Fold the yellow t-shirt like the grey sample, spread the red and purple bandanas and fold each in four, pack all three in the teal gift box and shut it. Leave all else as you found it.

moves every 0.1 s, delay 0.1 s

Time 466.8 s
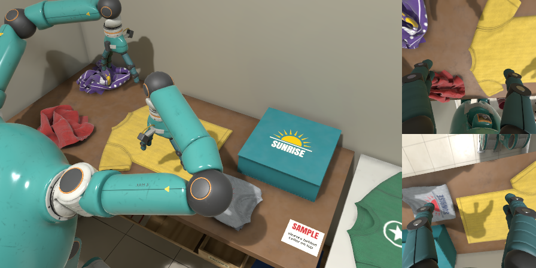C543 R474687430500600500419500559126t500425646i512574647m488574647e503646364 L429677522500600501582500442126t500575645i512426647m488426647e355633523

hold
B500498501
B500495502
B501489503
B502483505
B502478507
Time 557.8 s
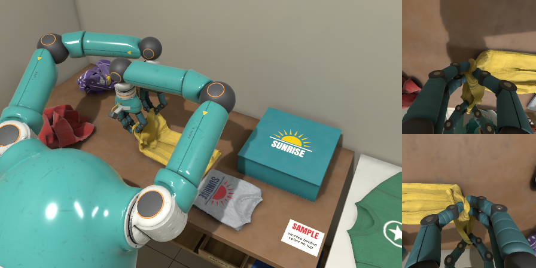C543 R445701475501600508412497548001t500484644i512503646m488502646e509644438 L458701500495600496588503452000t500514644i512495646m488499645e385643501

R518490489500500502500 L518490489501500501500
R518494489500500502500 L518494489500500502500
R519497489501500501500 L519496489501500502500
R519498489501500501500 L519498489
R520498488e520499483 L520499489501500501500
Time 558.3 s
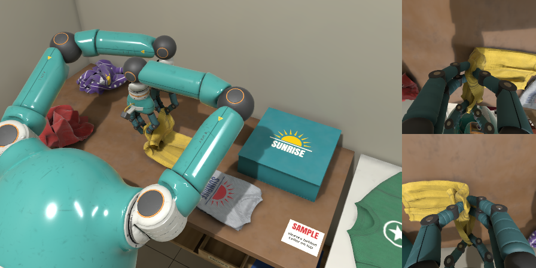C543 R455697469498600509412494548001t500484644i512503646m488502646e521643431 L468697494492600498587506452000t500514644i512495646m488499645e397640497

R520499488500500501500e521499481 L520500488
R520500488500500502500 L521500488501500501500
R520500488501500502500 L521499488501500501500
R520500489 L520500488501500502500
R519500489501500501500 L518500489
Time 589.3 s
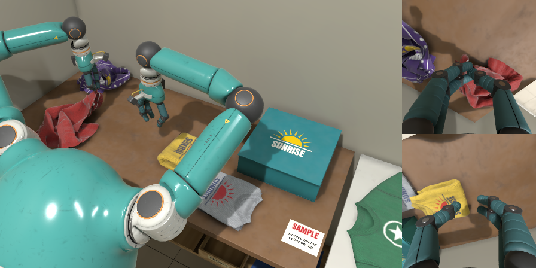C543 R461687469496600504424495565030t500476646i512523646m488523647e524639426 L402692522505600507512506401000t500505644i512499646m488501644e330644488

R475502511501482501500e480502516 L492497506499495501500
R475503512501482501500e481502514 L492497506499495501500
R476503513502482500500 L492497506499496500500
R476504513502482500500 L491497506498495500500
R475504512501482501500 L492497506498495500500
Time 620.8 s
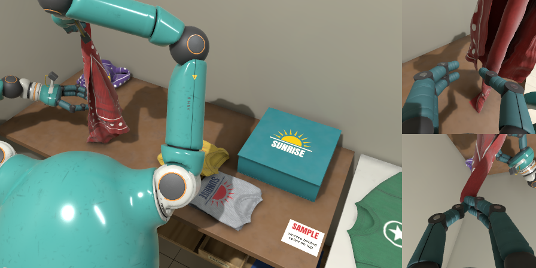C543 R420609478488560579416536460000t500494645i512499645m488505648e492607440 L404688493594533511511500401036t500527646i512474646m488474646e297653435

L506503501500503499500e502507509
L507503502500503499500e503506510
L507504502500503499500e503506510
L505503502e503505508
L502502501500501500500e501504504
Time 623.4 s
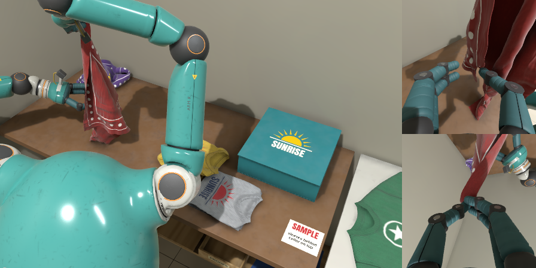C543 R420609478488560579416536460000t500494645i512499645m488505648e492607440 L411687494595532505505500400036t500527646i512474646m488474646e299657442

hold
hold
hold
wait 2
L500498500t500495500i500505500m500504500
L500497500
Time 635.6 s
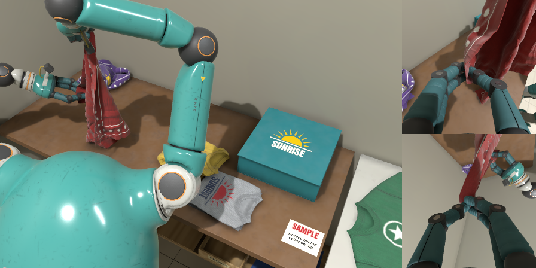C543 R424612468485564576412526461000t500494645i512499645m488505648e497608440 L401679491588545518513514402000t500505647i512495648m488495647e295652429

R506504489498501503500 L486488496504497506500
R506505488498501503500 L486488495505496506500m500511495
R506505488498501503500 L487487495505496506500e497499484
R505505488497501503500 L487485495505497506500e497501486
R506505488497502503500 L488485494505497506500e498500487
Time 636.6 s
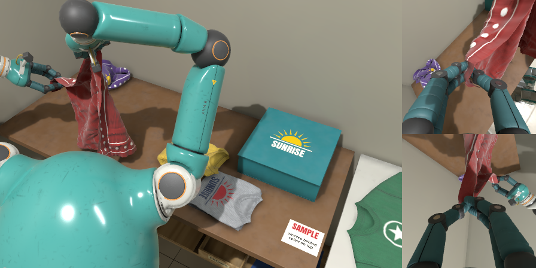C543 R430618455480568570408512463000t500494645i512499645m488505648e505609438 L386663486572560536518534408000t500505647i512495648m488495647e293650415

R505506488497502502500 L490481494504500509500
R505506488497502503500 L490481494504500509500
R506506489496501503500 L490481494504500509500
R506506490496501502500 L491480493504499508500
R505506490497501502500 L492480493504499508500
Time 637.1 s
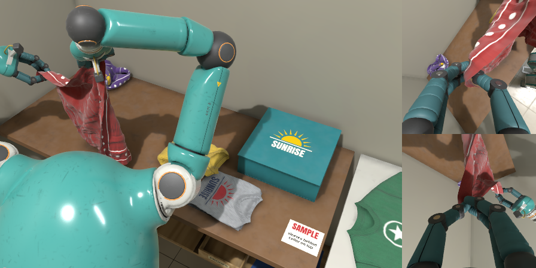C543 R433621449478571567407505465000t500494645i512499645m488505648e508609438 L380653483560568542511544411000t500505647i512495648m488495647e293649417

R504506490498501502500 L492481494504500508500
R504505491498501502500 L493481494503500508500
R504505491497501502500 L493481494503500507500
R504505492497501502500 L494482494503500507500
R503505492497501502500 L494483495503499507500
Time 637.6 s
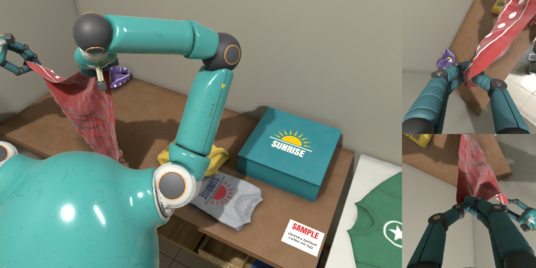C543 R436624444477573564406499467000t500494645i512499645m488505648e511609437 L375642479550573547505551414000t500504647i512495648m488495647e295648425

R503505493498501502500 L495484495503499506500
R503505493498501502500 L496485495503500506500
R503504494498501502500 L496485495502500505500
R503504495 L497487496502500505500
R502504495499500501500 L497488496502500504500e507493510
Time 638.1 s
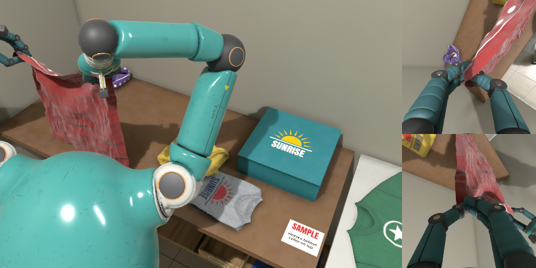C543 R437627440475575561405494468000t500494645i512499645m488505648e513610436 L372633476541576551500556417000t500504647i512495648m488495647e300645436

R502503495499500501500 L497490497502500504500e506493507
R502502496499501501500 L498491497501499503500
R501502497 L499493498501499502500
R501501498499500500500 L499495498501500502500
L499497499
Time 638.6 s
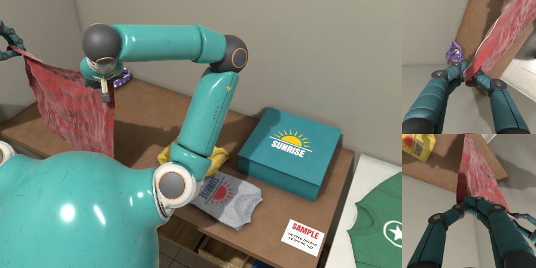C543 R438628437474576560405492469000t500494645i512499645m488505648e514610436 L371628474536576553497558419000t500504647i512495648m488495647e303642441

R500500500
hold
hold
hold
hold
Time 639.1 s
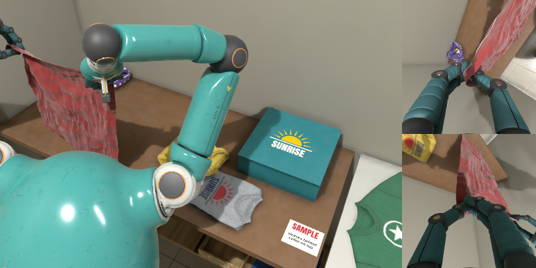C543 R438629437474576560405492469000t500494645i512499645m488505648e514610436 L371627474535577554496558419000t500504647i512495648m488495647e304641441

hold
hold
hold
hold
hold
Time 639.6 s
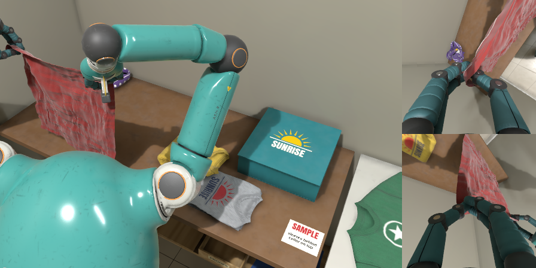C543 R438629437474576560405492469000t500494645i512499645m488505648e514610436 L371627474535577554496558419000t500504647i512495648m488495647e304641441

hold
hold
hold
hold
hold
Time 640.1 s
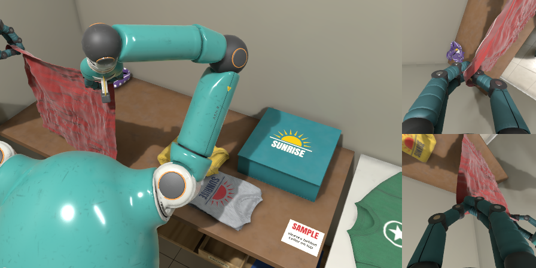C543 R438629437474576560405492469000t500494645i512499645m488505648e514610436 L371627474535577554496558419000t500504647i512495648m488495647e304641441

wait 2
R501499497500500501500 L500502497
R501497494 L500505494
R501497493 L501506493501500500500
R501497494499500500500 L501506494
R502498496 L501507496500500501500
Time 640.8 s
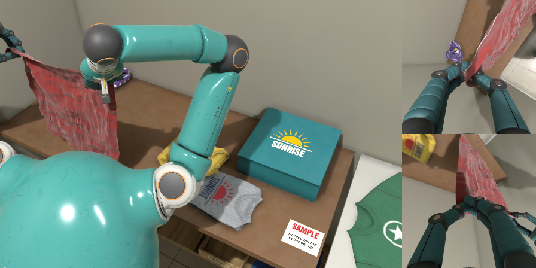C543 R439628435474576560405491469000t500494645i512499645m488505648e514610435 L371629472535576554496559419000t500504647i512495648m488495647e303642440

R502499497 L502508497
R502499498 L502508498
R502500499499500500500 L501509499500499500500
R502502502498500500500 L501510501500499501500
R503505505498500499500 L503511504499500502500
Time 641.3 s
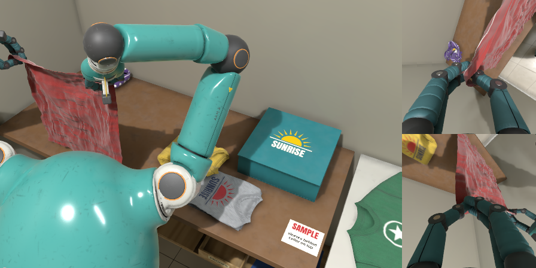C543 R440627433474577559405491469000t500494645i512499645m488505648e515609434 L372633471534577555496559419000t500504647i512495648m488495647e301643437

R505509510497500498500 L505511509498500503500
R507514514497500497500 L507512513497500503500
R509517518497500497500 L509514515497500503500
R510519519497500498500 L510515517498499503500
R510519519497501498500e514516507 L510516517497499503500
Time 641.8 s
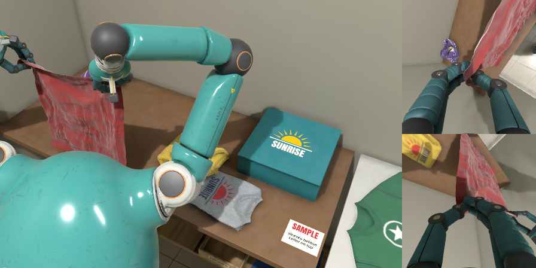C543 R443633439477580555405493470000t500494645i512499645m488505648e518614438 L375640476530580552494556417000t500504647i512495648m488495647e302644440

R510519519496500498500e513515506 L510517517497500502500e506501509
R511519520495500497500 L510518518497500502500
R511521521495500497500 L510519519496499502500
R512523522495500497500 L511521521496499502500
R512523523495500498500 L513522522496500502500
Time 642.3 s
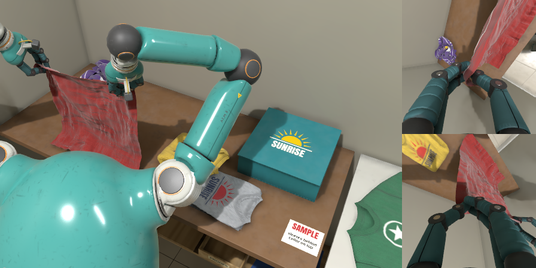C543 R449644450481586548405495471000t500494645i512499645m488505648e525624443 L380650486525585547492550414000t500504646i512495648m488495647e306645447

R513524524495501498500 L513522523496500502500
R513526525495501497500e513519503 L513523524496499502500
R513526526495500497500e515515497 L514523525496499502500
R514526526495500497500e515514496 L514524525496499502500e514505518
R514526526495500498500e511516500 L514524524496499502500
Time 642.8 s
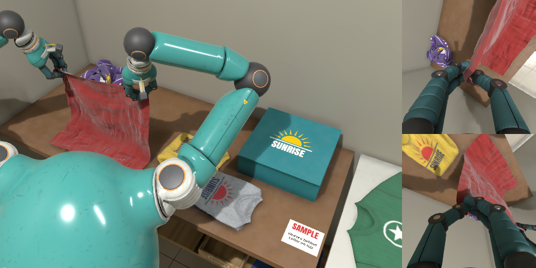C543 R456658464485591539404497471000t500494645i512499645m488505648e532635445 L387663499522589540491542410000t500504646i512495648m488495647e312649458

R513527526495500498500e509518503 L513524524496500502500
R513527526495500497500 L513525524496500502500
R513527526495500497500 L513525524496499502500
R513526525496500498500 L513524523496499502500
R513526524496501498500 L513523522497499501500
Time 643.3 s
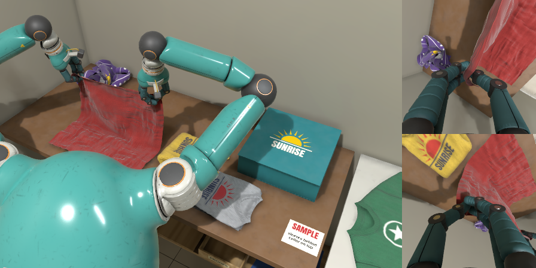C543 R463673478490595530404499472000t500494645i512499645m488505648e537644446 L394677512517593532491534406000t500504646i512495648m488495647e321653468

R513526524495501498500 L512523522497499501500
R512527525495500498500 L512523522497499501500
R512527525495500499500 L512524522497499502500
R513526524495500499500 L512524522498500502500
R513525523496500499500e499511504 L512524521498500501500
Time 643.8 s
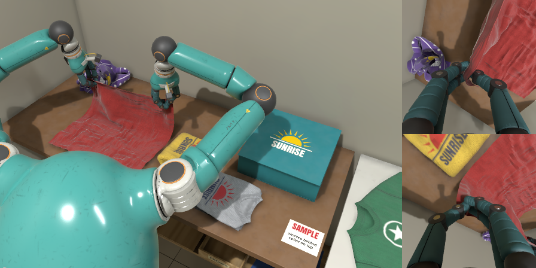C543 R471688491493598520404499472000t500494645i512499645m488505648e538654449 L401690524514596526492527404000t500504646i512495648m488495647e330659476

R511525522496500498500e498511505 L511523520498499501500
R511524522496500498500e496509506 L510522519497499501500
R511524520496500499500e495510507 L510520518498499501500
R510522518496500499500 L510519516498499501500
R508520517496500499500 L509518515498499501500
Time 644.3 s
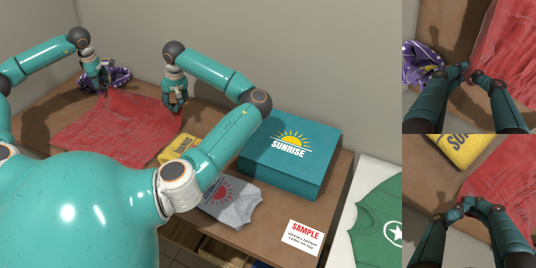C543 R477702503496599511404500472000t500494645i512499645m488505648e537660452 L407702535512597521492522403000t500504646i512495648m488495647e341664481

R507519516497500499500 L507517514498499501500
R507518514497500499500 L506516513
R507516513497500499500 L506515511499500501500
R506515512498500499500 L506513510
R505514511498500499500 L506512509499499500500
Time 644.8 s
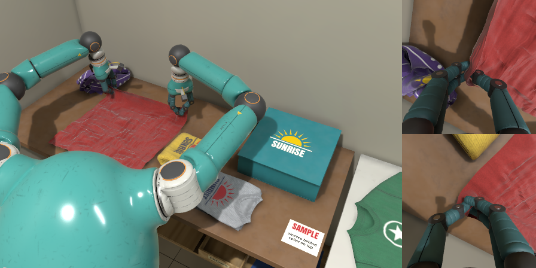C543 R482713511498600504404499472000t500494645i512499645m488505648e534665456 L411712542509598517493518402000t500504646i512495648m488495647e349668484

R505513510498500499500 L505512509
R505512509498500499500 L504511508
R504511507 L504510506500499501500
R502507504499500500500 L502506504
L501501501500500500500
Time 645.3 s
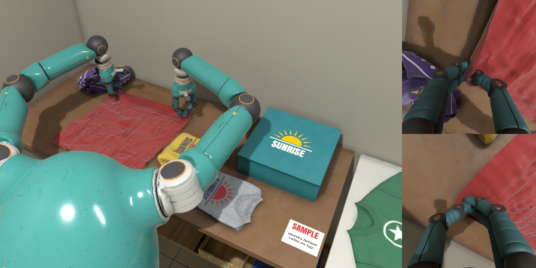C543 R484720516500600500404500472000t500496645i512500645m488501646e531669458 L414718547508598516494517402000t500504646i512495648m488495647e355671486

R500500500
hold
hold
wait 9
L500500500499500500500
hold
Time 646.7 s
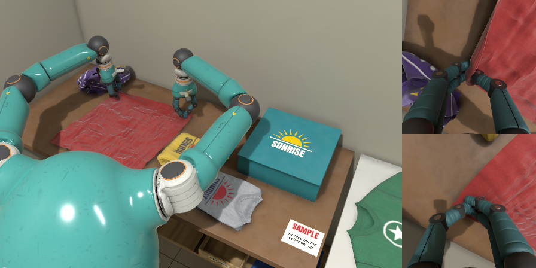C543 R485720517499600500404499472000t500496645i512500645m488501646e530669459 L414718547508598516494517402000t500504646i512495648m488495647e355671486

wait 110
Lt500485492
Rt500507496i500498498m500495497 Lt500489494i500510495m500507497
Rt500494500i500511501m500509500 Lt500505498i500496497m500494499
Rt500480501i500517501m500516500 Lt500521499i500481498m500481500
Rt500478501i500523501m500521500 Lt500525500i500479499m500478500
Rt500482501i500520501m500520501 Li500481500
